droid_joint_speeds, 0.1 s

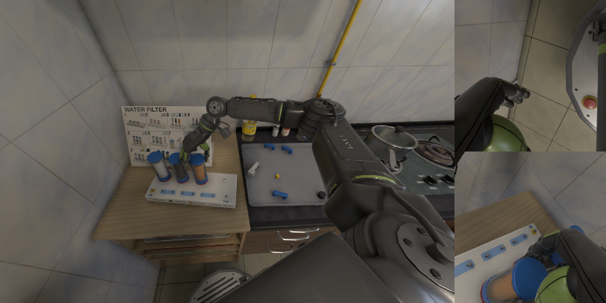R joints 88 38 -93 86 115 -60 -49, 500 -96 997, 0 -2 -100, 2 100 -2, 49, tips 15 15 124, 24 79 125, 6 80 125, -10 40 63, -21 39 57. L joints 24 28 -123 60 58 -36 104, 28 257 487, -76 -24 -61, -39 -59 71, 96, tips 15 12 123, 21 -106 124, 4 -106 125, -13 -107 122, -28 -104 102. Torso joints 468. Base. Head -25 45. Camera 96 -34 1440, 64 -30 -71, -42 -91 0

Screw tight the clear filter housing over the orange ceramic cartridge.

[0.67, 0.18, -0.91, 0.70, -0.81, 1.00, 2.13, 0.64, 0.000, 0.000, 0.000, 0.000, -0.016, 0.001, 0.007, -0.023, -0.002, 0.000, 0.000, -0.023, 0.001, 0.010, -0.018, 0.03, 0.04, -0.01, 0.10, -0.05, -0.03, 0.06, 0.00, 0.000, 0.000, 0.000, 0.000, 0.000, 0.000, 0.000, 0.000, 0.000, 0.000, 0.000, 0.000, 0.000, 0.000, 0.000, -0.014, 0.000, 0.000, 0.00, 0.00, 0.00]
